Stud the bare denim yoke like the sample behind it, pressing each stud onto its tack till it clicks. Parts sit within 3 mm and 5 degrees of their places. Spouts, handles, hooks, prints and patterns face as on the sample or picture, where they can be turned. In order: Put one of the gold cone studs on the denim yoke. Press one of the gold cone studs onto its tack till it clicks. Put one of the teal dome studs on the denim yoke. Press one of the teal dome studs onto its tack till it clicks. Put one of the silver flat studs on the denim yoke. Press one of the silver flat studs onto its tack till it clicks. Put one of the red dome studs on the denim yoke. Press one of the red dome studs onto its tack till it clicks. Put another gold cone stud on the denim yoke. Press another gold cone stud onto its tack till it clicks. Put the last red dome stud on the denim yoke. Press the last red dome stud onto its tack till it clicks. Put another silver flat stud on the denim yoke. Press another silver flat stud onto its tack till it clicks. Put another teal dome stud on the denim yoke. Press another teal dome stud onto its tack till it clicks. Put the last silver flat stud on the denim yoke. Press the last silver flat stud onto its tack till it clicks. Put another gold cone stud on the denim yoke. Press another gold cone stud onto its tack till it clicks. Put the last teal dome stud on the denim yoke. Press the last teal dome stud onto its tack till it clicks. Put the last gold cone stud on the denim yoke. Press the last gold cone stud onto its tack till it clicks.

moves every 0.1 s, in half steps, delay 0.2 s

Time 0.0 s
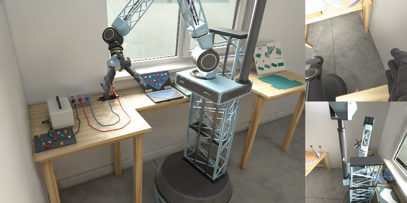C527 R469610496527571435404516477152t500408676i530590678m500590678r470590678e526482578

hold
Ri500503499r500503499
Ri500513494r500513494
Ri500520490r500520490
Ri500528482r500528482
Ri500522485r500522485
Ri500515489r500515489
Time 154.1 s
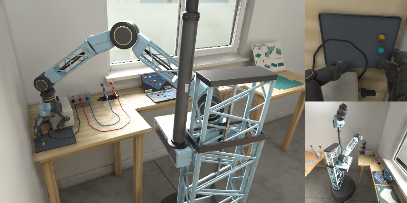C527 R369680512500600500411500454072t500475658i530591678m500571680r470591678e468550512

Rm500508500
Rm500507500
Rm500506500
Rm500507499
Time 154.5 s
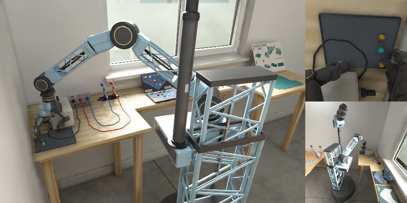C527 R369680512500600500411500454083t500475658i530591678m500581680r470591678e468550512

Rm500507498
hold
hold
hold
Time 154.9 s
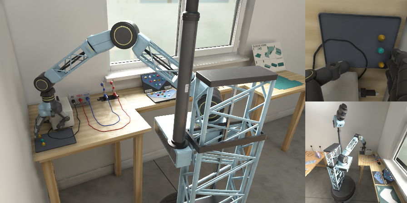C527 R369680512500600500411500454091t500475658i530591678m500589679r470591678e468550512

hold
R496504496
R492510491
R492518491
R496520496
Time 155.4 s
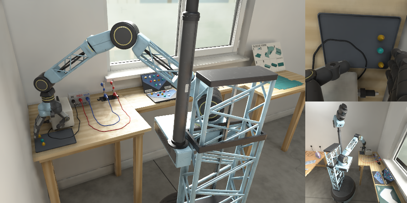C527 R368680512500600500411500454092t500475658i530591678m500590678r470591678e468550512

R499518499
R500514500
R503508503
R507504504
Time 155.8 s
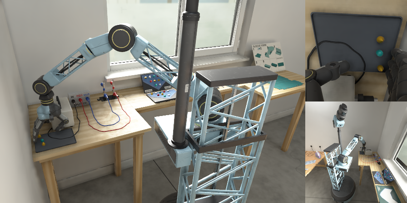C527 R367684511500600500411500454092t500475658i530591678m500590678r470591678e466553511

R507500504
R510500504
R511500506
R514500506
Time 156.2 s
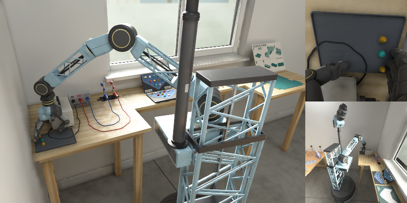C527 R369685511500600500411500454092t500475658i530591678m500590678r470591678e466553512

R515500507
R517500509
R520500512
R522500512r500499500
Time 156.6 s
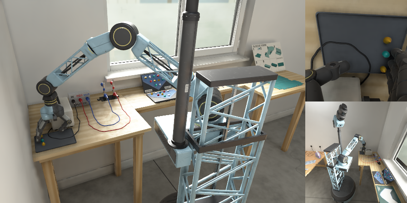C527 R371685513500600500411500454092t500475658i530591678m500590678r470591678e467551512

R527500510
R531500509r500498500
R535502505r500499500
R540500501499502499500
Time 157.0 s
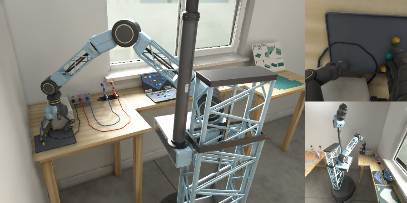C527 R376685515500600500411500454093t500475658i530591678m500591678r470590678e471547514

R544500499499506499500i500499501
R548500498501508499500m500499501r500501500
R548500495501510499500
R550500494500510500500i500497500m500498502e522474485
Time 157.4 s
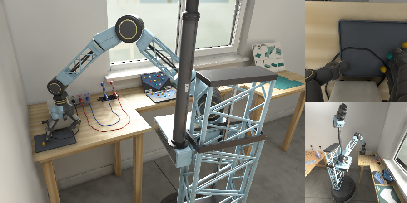C527 R385685515500600500410500457093t500475658i530592678m500591678r470591678e475542514

R547500497499508499500m500497502
R547500497500508497500m500496502r500498501
R540500498500508497500m500495501
R537500498501506499500i500502499m500499499r500499500
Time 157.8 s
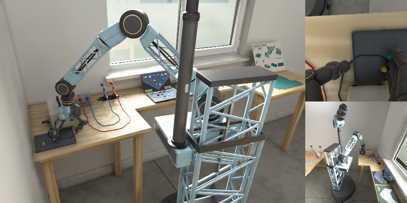C527 R394685514500600500407500463093t500475658i530588678m500591679r470591678e480537512

R531500498500506500500i500504499m500502497
R526500498i500504500r500498501
R521500499500504497500i500501501m500505497
R514500500m500504499r500499500
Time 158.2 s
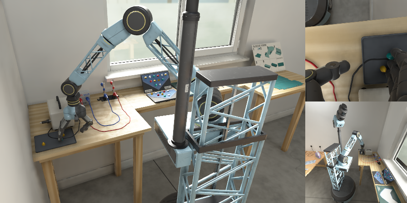C527 R401685514499600500406499467093t500475658i530593677m500590677r470591678e483534511

R507498499i500495503m500500502
R500496497500500500500i500492503m500492505
R494486497m500491505
R492474497i500499499m500488506r500501500
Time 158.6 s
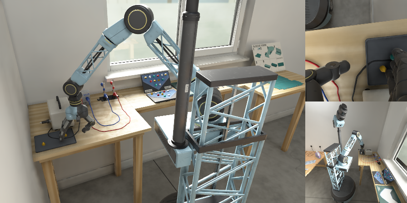C527 R402685514500600500405500468097t500475658i530592678m500595676r470590678e484533511

R487464496i500504496m500491504
R485464495i500504498m500500499
R489476497m500505497
R496490499m500508496
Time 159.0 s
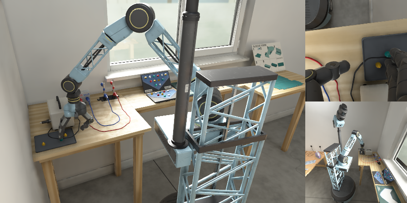C527 R400679513500600500405500468085t500475658i530589678m500583682r470591678e485531510

hold
hold
hold
R499500501t500486504i500534479m500497499r500534479
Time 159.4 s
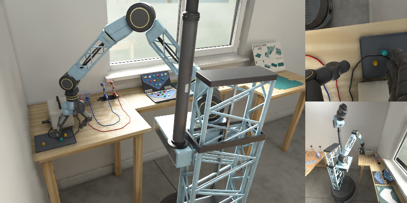C527 R399677512500600500405500468092t500475658i530591678m500590678r470591678e486531510

R497500500t500489500m500494500
R493500501t500494499m500491500
R492500500499502501500t500502498m500490500
R487500501m500489500
R484500501500502503500t500500503m500489500
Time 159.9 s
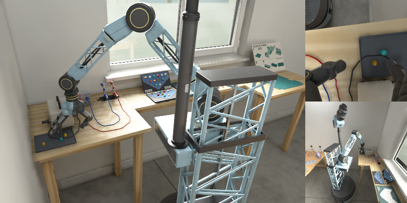C527 R399677512500600500405500468095t500466659i530622660m500584678r470622660e485531510

R480500500500502503500t500490508m500490499
R480500500500502503500t500489509m500489500
R476500501500502503500t500490508m500489500
R476500501499502504500m500489500
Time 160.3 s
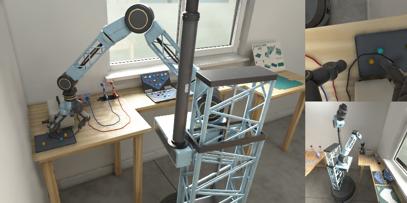C527 R395678512498600500405498470082t500463663i530624657m500568678r470624657e484533510

R476500501m500489500
R476500501499504504500m500488500
R476500501m500488498
R477500500m500488493
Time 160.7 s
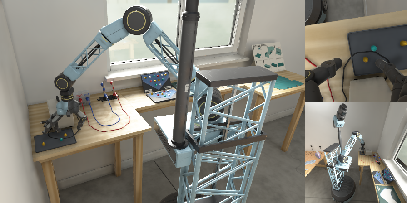C527 R390678513497600499404496471077t500455669i530624657m500555678r470624657e482535511

R480500500500502503500m500489488
R482500501m500489485
R486500500500502503500m500490488
R487500501m500490493
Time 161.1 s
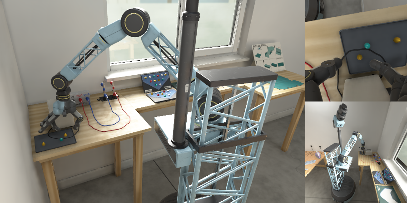C527 R385678513495600499404495473061t500455669i530624657m500539669r470624657e480537511

Rm500490498
R497500500499500501500m500495500
Rm500495500
R500498500t500506496m500496498
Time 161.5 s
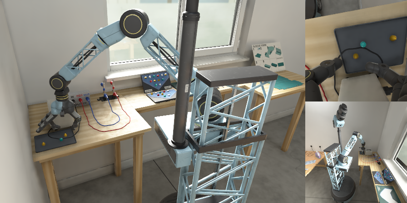C527 R383678513494600499404494473048t500456669i530624657m500527660r470624657e479538511

Rt500517491i500495504m500484492r500495504
Rt500505491i500501500m500498500r500501500
Rt500504492
Rt500502496
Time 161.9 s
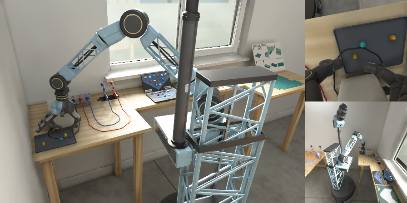C527 R383678513494600498404493473030t500465664i530622659m500518656r470622659e479537511

Rt500507499
Rt500508500
Rt500505499m500499500
R500500500t500509496i500496504m500487494r500496504
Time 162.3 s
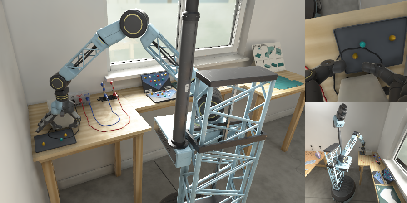C527 R383678513493600498404493473030t500469658i530624657m500522660r470624657e479537511

R500506500t500503500i500501500m500501501r500501500
R499510501t500505498i500497503m500494497r500497503
R499516501t500499501i500501499m500507503r500501499
R499516501t500499501
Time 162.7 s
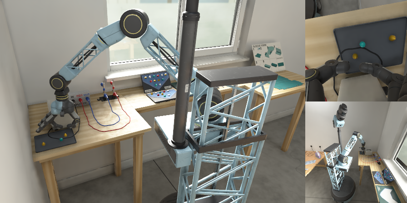C527 R383678513493600498404493473017t500476656i530623658m500516657r470623658e479538511

R500516500
R500514500i500503497r500503497
R501510501
R501506501
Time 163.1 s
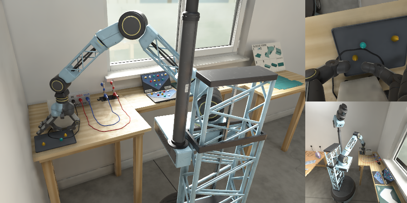C527 R382682513494600498404493473023t500475658i530622659m500522660r470623659e477540512

hold
R500502500
hold
hold
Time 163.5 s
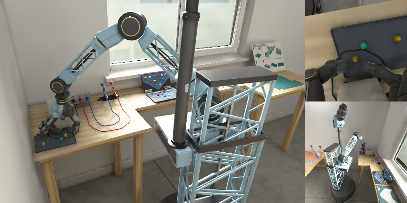C527 R383683513493600498404493473024t500475658i530622659m500522660r470623659e477540512

R500500500t500501500i500502498r500502498
R500514500t500505500m500496500
R500530500t500506500m500495500
R500534500i500503497
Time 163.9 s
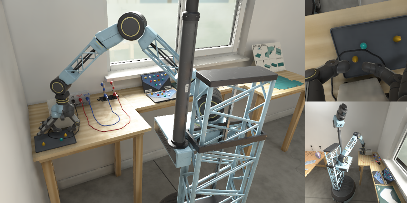C527 R382684513493600498404493473023t500476658i530622660m500522660r470622660e476541512

R500524500t500504500m500495500
Rt500503500m500495500
R503504500t500503500m500495500
Rt500503500m500495500
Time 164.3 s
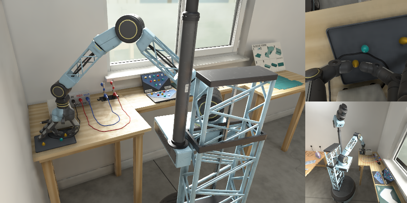C527 R382689513494600498404493473011t500481658i530621660m500516660r470621660e474543512

Rt500504500m500495500
R500500500t500500499i500503497m500498499
Rt500502497i500501499m500495496r500500499
R500500500t500504497i500496503m500492495r500495504
R500496500t500504497i500493505r500492506
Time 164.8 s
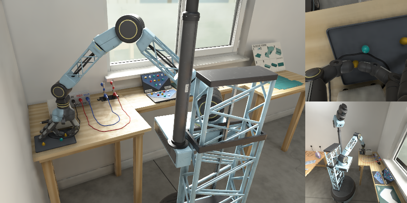C527 R382689513493600498404493473008t500482659i530620661m500514661r470621660e474543512

R501482501t500505497i500493505r500493505
R507468502i500496503m500492496r500496503
R528456503501500504500i500499500r500499500
R556454507501502510500i500501499r500501499
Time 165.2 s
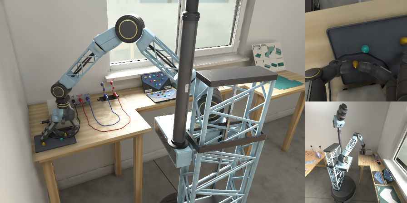C527 R382687513493600498404493473008t500482658i530608670m500513660r470608670e475542512

R589460512503502517500
R610470516504502521500
R624480522505504523500
R628484532507504521500
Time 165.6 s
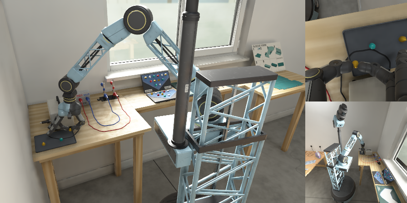C527 R395679515485599500404485474008t500482658i530604673m500513660r470604673e490527512

R628488549507504513500
R623492562506504503500
R616496572504504496500
R612496578504504493500
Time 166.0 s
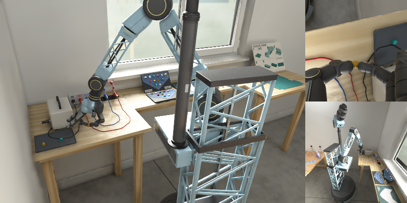C527 R420676522472596505407474476008t500482658i530604673m500513660r470604673e509515512

R607496583503506492500
R607496585503506492500
R603498590504506490500
R603498592504504490500e543486519
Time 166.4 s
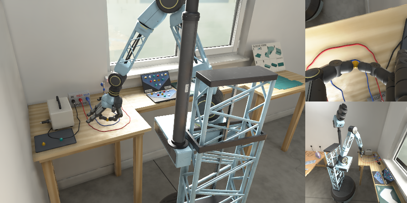C527 R440675536475596507405477478008t500482658i530603673m500513660r470603673e518511516

R599500594502504487500e536490520
R597500598500504486500
R596500599500504486500
R596500599499506487500
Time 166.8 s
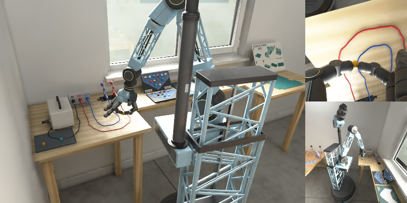C527 R463675557482598510403484481008t500482658i530603673m500513660r470603673e530508523

R594498601502506490500
R591500604504504496500
R590500602509504497500
R590500605510504499500
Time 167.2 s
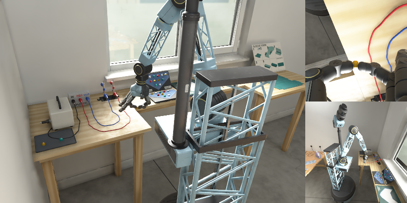C527 R482675577489599510402491484008t500482658i530603673m500513660r470603673e537508531

R584498608513504502500
R581498610513506502500
R578500613513506499500
R573500616510504499500
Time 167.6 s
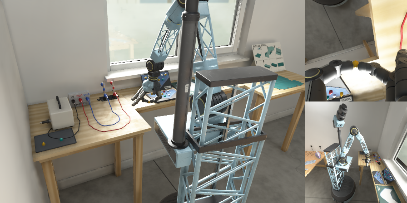C527 R499675598488598516401490486008t500482658i530603673m500513660r470603673e545509539

R566500620504504496500e520518556
R563498626497504497500e519526565
R556500627486504494500e514536581
R554500628476504495500e518548597
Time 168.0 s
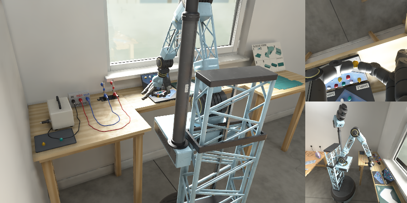C527 R514675621490597521401492488008t500482658i530603673m500513660r470603673e550513550

R549502620473502495500e518554599
R540506605477502497500e517556589
R528514576486502500500e511546570
R519522548494502500500e505536548
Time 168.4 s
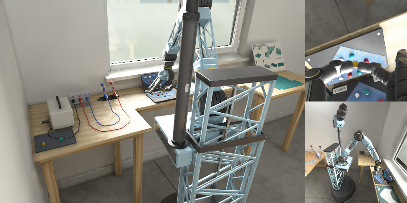C527 R523675643493599507401493491008t500482658i530603673m500513660r470603673e553520565

R511518523497500500500e502520526
hold
hold
hold
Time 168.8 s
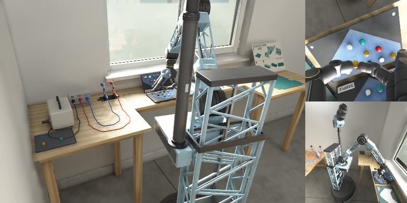C527 R527679655493600499401493492008t500482658i530603673m500513660r470603673e554528576

hold
hold
hold
hold
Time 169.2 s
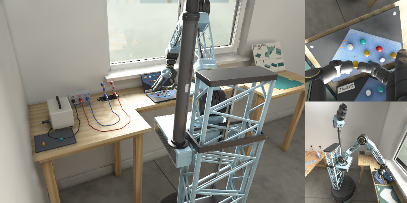C527 R527679655493600500401493492008t500482658i530603673m500513660r470603673e554528576

hold
R499520499
R499538499
R499540499
R499526499
R500514497
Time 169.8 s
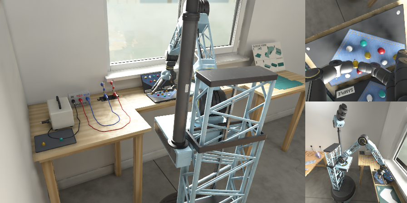C527 R527684654493600499401493492008t500482658i530603673m500513660r470603673e554530579

R500512500
R500508500
hold
hold
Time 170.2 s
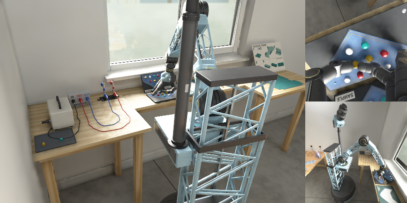C527 R527687654493600499401493492007t500482658i530603673m500513660r470603673e554531580

R500500500t500502499i500501500m500496498r500502499
Rt500501500m500499500r500501500
Rt500499500m500501500
R500498500
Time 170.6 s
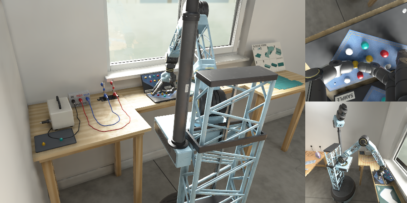C527 R527687654493600500401493492008t500482658i530604673m500513660r470603673e554531580

Rt500498500i500498501m500502500r500499501
R500494500t500498500i500499501m500503500r500500501
R496484499t500495500i500511493m500507500r500511493
R490474498t500496500i500516488m500506500r500510493
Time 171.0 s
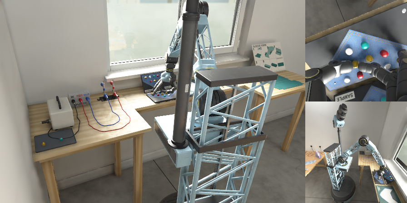C527 R527686654493600499401493492011t500481658i530603673m500515660r470604673e554531580

R479478498t500498500r500518487
R469490499t500499500i500507494r500512491
R477506500i500506495
R492516500i500506495r500505496
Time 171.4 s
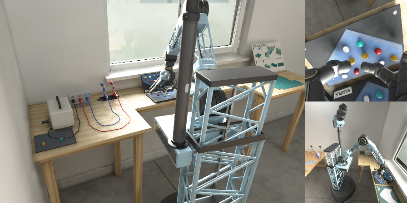C527 R524682654493600500401493492019t500477658i530613667m500520660r470613667e553530578

R501520501i500514488r500505496
R500524500i500513489r500505496
R499528501t500498503r500505495
R497530500t500497505i500505496r500504496
